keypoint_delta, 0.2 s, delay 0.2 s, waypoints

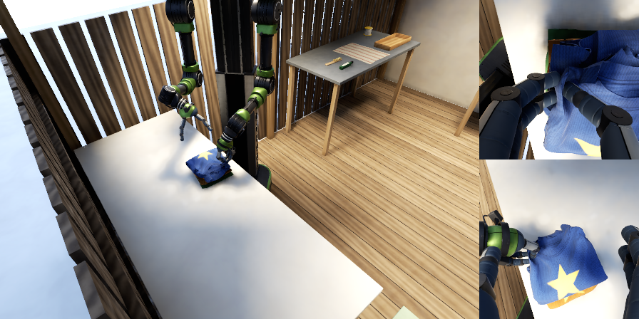R -266 857 1181, 29 73 -62, -95 13 -29, 126, tips 0 -75 146, 12 74 147, -12 74 147. L -136 1046 1187, -7 99 8, -85 -2 -52, 0, tips 0 11 147, 12 -7 148, -12 -7 148. Base. Camera 1134, -4 66 75, 100 5 0

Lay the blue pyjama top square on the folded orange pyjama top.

R500500500500500500500500500t500499500i500499500m500500500 L504499503505501503497501498t500471484i500521489m500522489 B500500500
